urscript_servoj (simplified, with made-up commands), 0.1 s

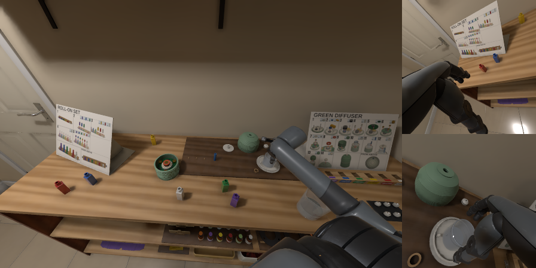R joints -23 52 18 116 26 -77 55, 416 -578 91, -1 0 -100, 64 -77 0, 80, tips 16 -1 124, 28 94 125, 6 95 125, -13 40 67. L joints -6 57 37 135 67 -99 20, 427 428 291, -1 1 -100, -100 0 1, 96, tips 17 13 122, 29 -106 123, 6 -107 125, -18 -107 121. Torso joints 704. Base. Head -25 38. Camera 128 -37 611, 71 -33 -62, -43 -90 0
right: servoj([-0.3964, 0.9028, 0.3164, 2.0309, 0.4513, -1.3403, 0.9650])
right: rq_move(44)
right: set_thumb([0.016, -0.001, 0.124])
right: set_index([0.028, 0.094, 0.125])
right: set_middle([0.006, 0.095, 0.125])
right: set_ring([-0.013, 0.040, 0.067])
left: servoj([-0.1024, 0.9933, 0.6449, 2.3531, 1.1608, -1.7343, 0.3436])
left: rq_move(0)
left: set_thumb([0.017, 0.013, 0.122])
left: set_index([0.029, -0.106, 0.123])
left: set_middle([0.006, -0.107, 0.125])
left: set_ring([-0.018, -0.107, 0.121])
set_torso([0.704])
set_base([0.000, 0.000, 0.0000])
set_head([-0.4403, 0.6670])

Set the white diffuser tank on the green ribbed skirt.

right: servoj([-0.3944, 0.8783, 0.2742, 2.0002, 0.4080, -1.2948, 0.9763])
right: rq_move(43)
right: set_thumb([0.016, -0.002, 0.124])
right: set_index([0.028, 0.095, 0.125])
set_base([0.000, 0.000, 0.0001])
set_head([-0.4379, 0.6670])
